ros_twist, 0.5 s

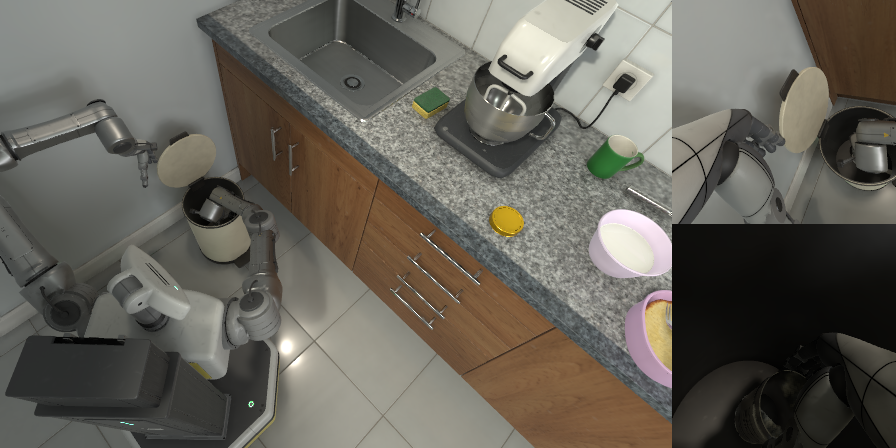R 680 37 137, -17 8 -98, 95 -26 -18, 77, tips 11 6 134, 26 97 135, 7 101 135, -11 95 131. L 563 167 659, -24 -5 -97, -95 -18 24, 104, tips 9 10 133, 25 -112 135, 6 -113 135, -11 -113 132. Camera -235 -359 1744, 50 -7 -86, 1 -100 8

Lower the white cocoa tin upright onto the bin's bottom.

right_twist: {linear: {x: 0.001, y: 0.000, z: 0.004}, angular: {x: 0.00, y: 0.00, z: 0.00}}
right_gripper: {position: 0.096}
right_thumb: {thumb_x: -0.001, thumb_y: -0.015, thumb_z: 0.000}
right_index: {index_x: -0.002, index_y: 0.011, index_z: 0.000}
right_middle: {middle_x: 0.000, middle_y: 0.009, middle_z: 0.000}
right_ring: {ring_x: 0.000, ring_y: 0.016, ring_z: 0.000}
left_twist: {linear: {x: 0.000, y: 0.000, z: 0.000}, angular: {x: 0.00, y: 0.00, z: 0.00}}
left_gripper: {position: 0.104}
left_thumb: {thumb_x: 0.000, thumb_y: 0.000, thumb_z: 0.000}
left_index: {index_x: 0.000, index_y: 0.000, index_z: 0.000}
left_middle: {middle_x: 0.000, middle_y: 0.000, middle_z: 0.000}
left_ring: {ring_x: 0.000, ring_y: 0.000, ring_z: 0.000}
